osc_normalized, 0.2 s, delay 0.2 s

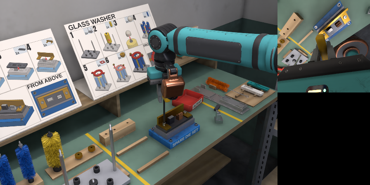R 699 80 187, 0 0 -100, -42 -91 0, 19. Camera 18 713 749, 69 -53 -50, -62 -78 -4

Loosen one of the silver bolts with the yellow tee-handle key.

[0.002, -0.002, -0.004, 0.002, -0.004, -0.657, 1.00]
